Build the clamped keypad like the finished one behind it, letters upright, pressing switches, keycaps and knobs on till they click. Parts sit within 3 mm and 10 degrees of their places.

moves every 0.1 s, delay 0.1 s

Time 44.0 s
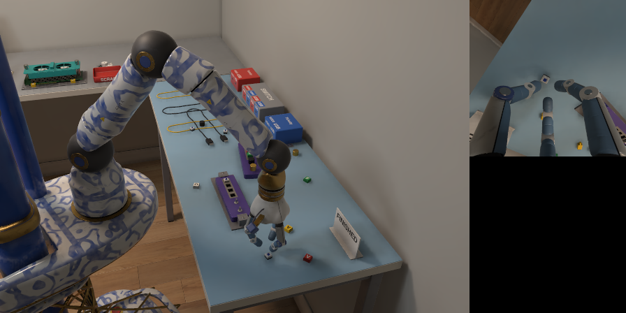C534 R521690437500600500450500587026t500479646i518511647m482511646e460578459

R501511497500501500500
R501512498
R500512499
R499511500
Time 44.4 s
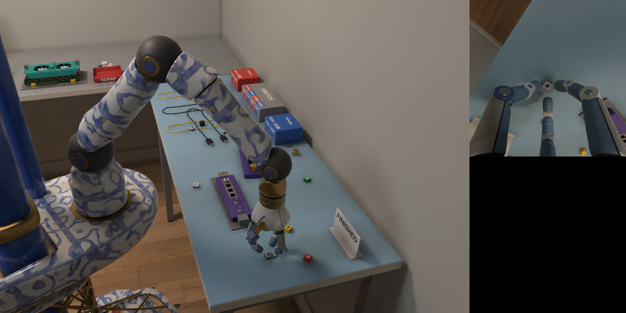C534 R522694436500600500451500587026t500479646i518511647m482511646e463580457

R500509500
R500506500
R500504500
hold
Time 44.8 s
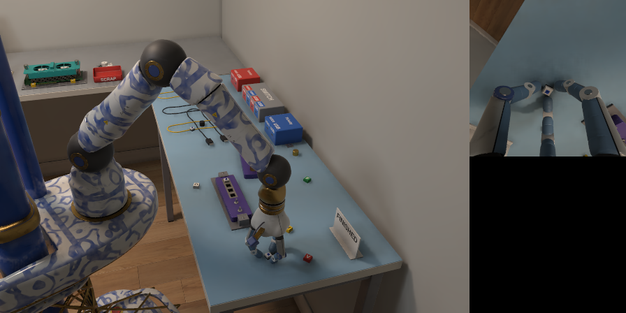C534 R522698436500600500451500587026t500479646i518511647m482511646e464582457

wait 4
R500500499t500504500i496498500m504498500
R500498499
Rt500504500i496497500m504498500
Rt500504500i496497500m504497500
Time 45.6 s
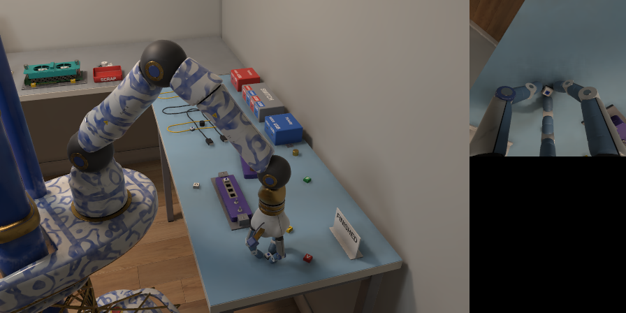C534 R522698435500600500451500587021t500482646i516510647m484509647e464582457

Rt500504500i496497500m504497500
Rt500504500i499500500m501500500
Rt500501499i497499498m503499498
Rt500503498i493496496m507497496
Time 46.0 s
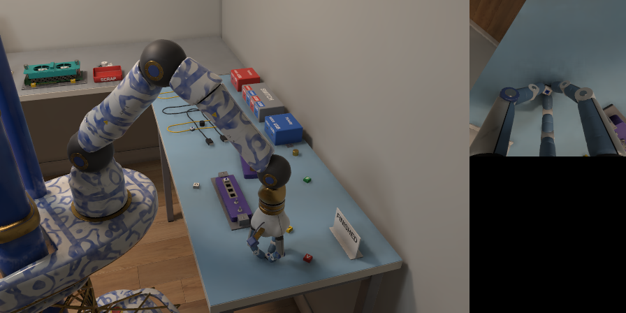C534 R522698435500600500451500587015t500486647i514508647m486508647e464582457

hold
Ri494497497
R500497500m505497498
R500493501
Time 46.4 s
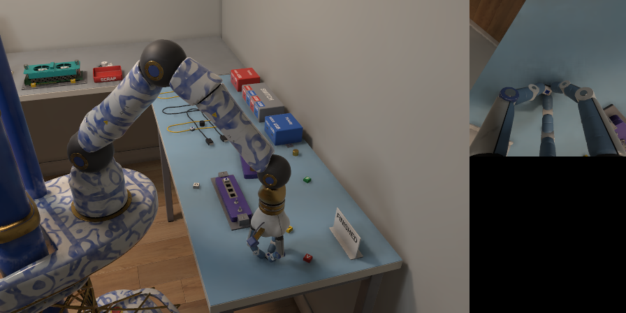C534 R522698435500600500451500587013t500486646i513507646m487507646e464582457

R499482502500500499500
R497472506499500496500
R492469521497502489500
R487471537496504482500
